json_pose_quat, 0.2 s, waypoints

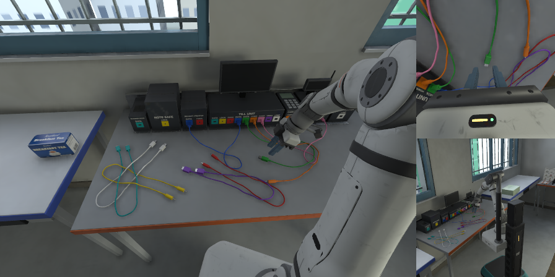R 520 72 67, -6 34 -94, -98 -17 0, 32. Base. Head 17 46. Camera 1 174 603, 66 21 -72, 30 -95 0
{"arm": {"position": [0.520, 0.072, 0.067], "rotation": [0.111, -0.754, 0.633, 0.136], "gripper": 0.032}, "base": [0.000, 0.000, 0.000], "head": [0.304, 0.800]}

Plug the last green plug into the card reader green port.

{"arm": {"position": [0.517, 0.073, 0.059], "rotation": [0.117, -0.726, 0.665, 0.131]}}
